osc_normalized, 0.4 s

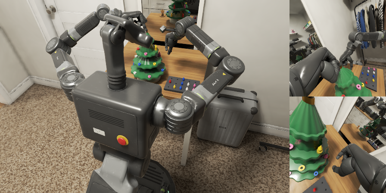R 575 -4 973, -10 14 -98, 80 60 1, 14, tips 15 26 124, 15 67 125, 6 44 69, -10 41 61, -22 40 56. L 509 103 1118, 10 -58 -81, -68 55 -48, 0, tips 21 -44 80, 17 -50 125, 6 -44 74, -10 -40 66, -22 -39 60. Base. Camera -377 -325 1596, 63 33 -70, 40 -91 -7

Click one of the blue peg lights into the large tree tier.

[-0.137, -0.422, -0.286, -0.009, 0.004, -0.247, 0.71, 0.000, 0.000, 0.000, 0.000, 0.000, 0.000, 0.001, -0.003, 0.027, 0.000, -0.004, 0.015, -0.003, 0.001, 0.007, -0.001, -0.003, 0.001, 0.000, 0.000, 0.000, 1.00, 0.000, 0.000, 0.000, 0.000, -0.006, 0.000, 0.000, 0.000, 0.000, 0.000, 0.000, 0.000, 0.000, 0.000, 0.000, 0.000, 0.000, 0.000]
